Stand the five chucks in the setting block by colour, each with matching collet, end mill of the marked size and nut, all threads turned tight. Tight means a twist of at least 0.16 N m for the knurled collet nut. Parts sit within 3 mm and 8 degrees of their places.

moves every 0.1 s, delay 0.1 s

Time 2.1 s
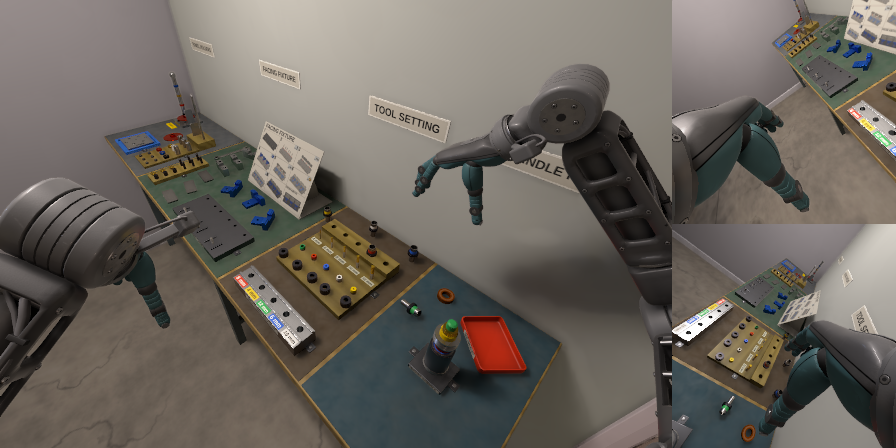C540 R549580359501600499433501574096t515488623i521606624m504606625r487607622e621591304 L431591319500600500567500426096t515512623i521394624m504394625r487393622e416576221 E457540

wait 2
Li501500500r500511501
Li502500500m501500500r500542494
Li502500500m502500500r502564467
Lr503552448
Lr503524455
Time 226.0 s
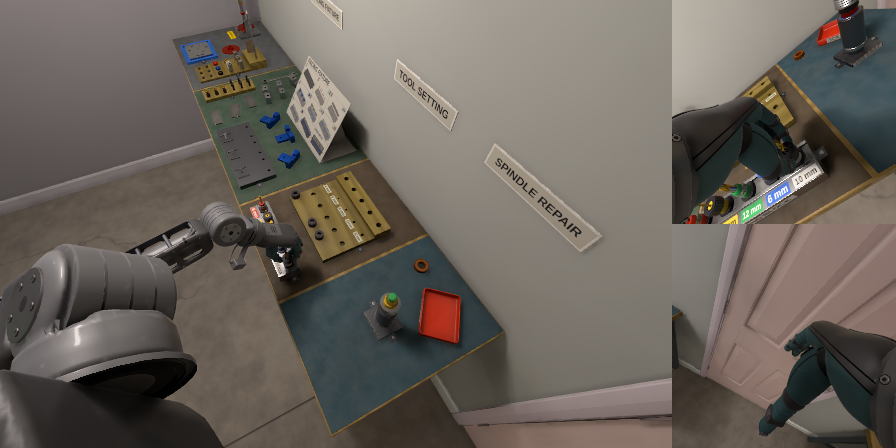C556 R589575165499600500589501546096t515488623i521606624m504606625r487607622e543592096 L467679345499600500402499478017t515469624i524435626m506440625r490458557e378613284 E563556

L502500498499559499500e516507545
L502500498499560499500
L502500498499560499500
L501500498500560500500
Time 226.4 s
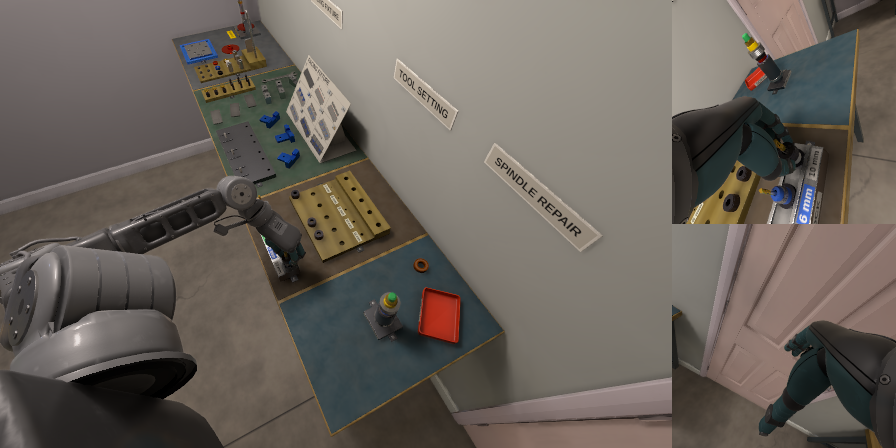C556 R589575165499600500589501546096t515488623i521606624m504606625r487607622e543592096 L468678345500600500418500557017t514469624i524435625m506439625r490458556e384613305 E563556

L501500498500559500500
L500500498500559500500
L500500498499556500500e531475551
L499500498500553500500t502484495m500505498r500499500
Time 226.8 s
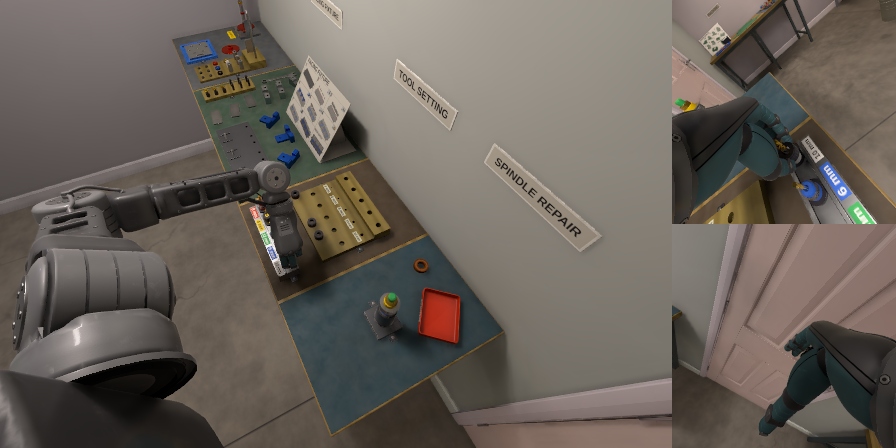C556 R589575165499600500589501546096t515488623i521606624m504606625r487607622e543592096 L468679344501600500485500599017t514469624i524435625m506439625r490458556e395605327 E563556

L499500499500545501500t501492498i499504499m500502499
L499500499500535501500t500501500i500499500m500499500r500501500
L499500500500515500500t500502500i500497500m500497500r500501500
L499500500500494500500t500504500i500496500m500496500
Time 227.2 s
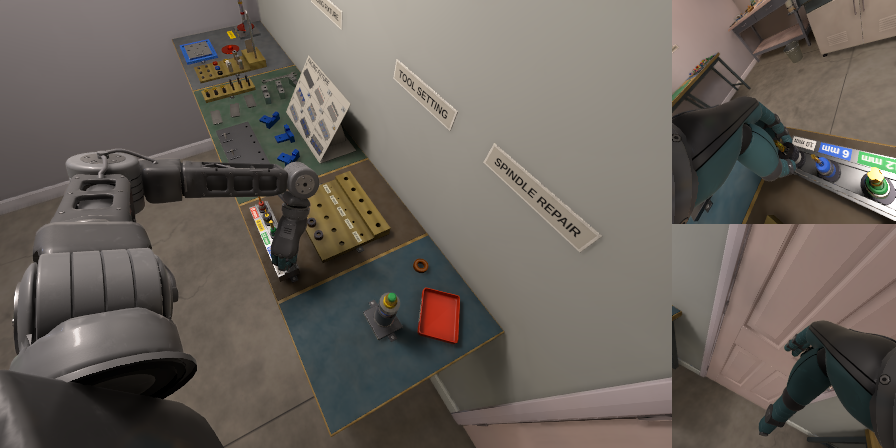C556 R589575165499600500589501546096t515488623i521606624m504606625r487607622e543592096 L468679344500600500533500594021t514471624i524433625m506438625r490458556e403599337 E563556

L499500500500471500500t500504500i500496500m500496500
L500500500500454500500i500499500e472515470
L499501500500444500500m500497500r500501502
L499500500500441500500t501501500m500497500r500501505
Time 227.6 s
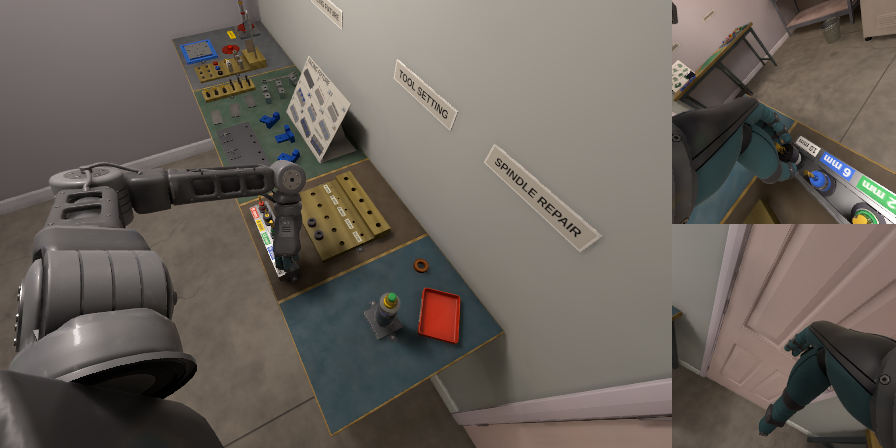C556 R589575165499600500589501546096t515488623i521606624m504606625r487607622e543592096 L468679344500600500489500599028t514475624i524431625m506434625r490458556e397602331 E563556

L500500500500441499500r500501507
L500500500500441499500e471516443
L500500500500441500500r500500505
L499500500500441500500
